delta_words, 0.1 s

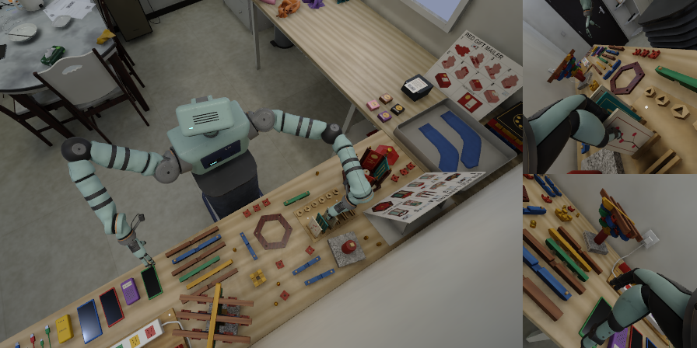R -516 1097 189, 0 100 0, 50 0 -86, 81, tips 13 -10 103, 18 89 104, 3 90 105. L 261 1142 356, 0 100 0, 86 0 51, 0, tips 13 -33 104, 18 -43 106, 4 -44 104. Base. Camera 2052, -4 90 44, 100 4 0

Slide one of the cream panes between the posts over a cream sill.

R right 0 L up 1 away 1 tipaway 0t507459470i496530480m501514492 B500500500
